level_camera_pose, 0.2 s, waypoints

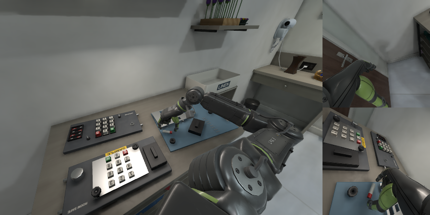R 34 432 430, 0 100 0, -98 0 18, 39, tips 15 9 124, 15 84 125, 6 43 74, -10 40 66, -22 39 60. L -555 249 -236, 0 100 0, 81 0 -58, 96, tips 15 12 123, 21 -106 124, 4 -106 125, -13 -107 122, -28 -104 102. Base. Head -54 35. Camera 475, 0 58 82, 100 0 0
R508608357500600500402500518039t500500500i500500500m500500500r500500500l500500500 L361562191500600500581500442096t500500500i500500500m500500500r500500500l500500500 B500500500 E500500

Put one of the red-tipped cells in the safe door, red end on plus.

R508611358500600500402500518039
